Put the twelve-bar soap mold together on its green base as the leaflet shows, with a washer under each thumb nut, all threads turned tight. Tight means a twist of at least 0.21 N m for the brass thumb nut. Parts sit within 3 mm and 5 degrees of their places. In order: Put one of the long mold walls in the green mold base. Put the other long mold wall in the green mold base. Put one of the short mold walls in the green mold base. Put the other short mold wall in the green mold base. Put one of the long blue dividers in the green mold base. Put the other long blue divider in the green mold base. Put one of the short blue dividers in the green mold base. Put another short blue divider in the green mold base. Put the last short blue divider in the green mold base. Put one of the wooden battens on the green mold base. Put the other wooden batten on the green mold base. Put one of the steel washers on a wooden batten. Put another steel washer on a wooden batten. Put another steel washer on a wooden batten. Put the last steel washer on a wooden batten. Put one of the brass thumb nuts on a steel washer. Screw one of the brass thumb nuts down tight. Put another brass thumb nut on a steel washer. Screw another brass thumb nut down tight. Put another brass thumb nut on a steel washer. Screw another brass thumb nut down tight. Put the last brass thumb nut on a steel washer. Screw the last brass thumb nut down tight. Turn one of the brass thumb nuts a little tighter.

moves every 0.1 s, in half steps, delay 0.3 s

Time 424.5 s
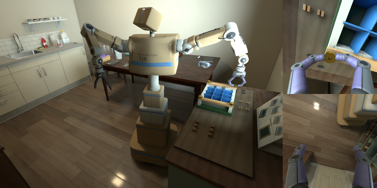C529 R410639535500600500596500471126t500426646i500574647e392530570 L687651533500600500403500524023t500520629i500481630e647540526

hold
L499496502500498500500t500494497i500511495
L499496502500488500500t500501500i500501500
L499496502498450499500t500502500i500498500
L498496503498410499500t500504500i500496500
L499496504500386500500t500505500i500494500
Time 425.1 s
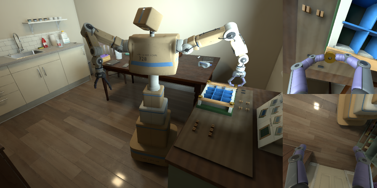C529 R410639535500600500596500471126t500426646i500574647e392530570 L687651533500600500402500522023t500521630i500481630e647540526

L499498504500380500500i500494500
L499498502500380500500i500497500
L499496502500380500500
L499496502500378500500
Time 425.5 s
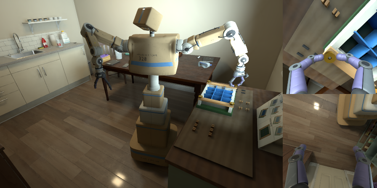C529 R410639535500600500596500471126t500426646i500574647e392530570 L687651533500600500409500458033t500526630i500476631e648538531

L499496502500380500500
L499496502500378500500
L498498503500378500500
L498498503500380500500
